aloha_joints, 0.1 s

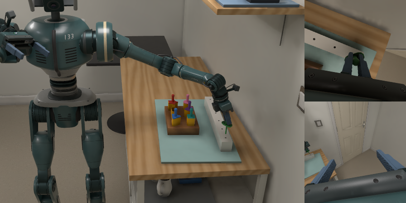R joints 68 25 -28 126 -119 83 12, 447 -26 1347, 61 72 -32, 79 -57 23, 110. L joints -12 63 31 70 -139 86 64, 278 757 956, -4 36 -93, 99 11 0, 14. Torso joints 486. Base. Camera 1718 244 1797, -89 10 -45, 10 99 2
[-0.210, 1.104, 0.540, 1.219, -2.434, 1.510, 1.120, 0.13, 1.179, 0.432, -0.481, 2.194, -2.080, 1.447, 0.201, 1.00, 0.486, 0.000, 0.000, 0.000]

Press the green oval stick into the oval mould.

[-0.442, 1.028, 0.831, 1.471, -2.424, 1.625, 1.041, 0.00, 1.179, 0.432, -0.480, 2.195, -2.079, 1.448, 0.202, 1.00, 0.486, 0.000, 0.000, 0.000]
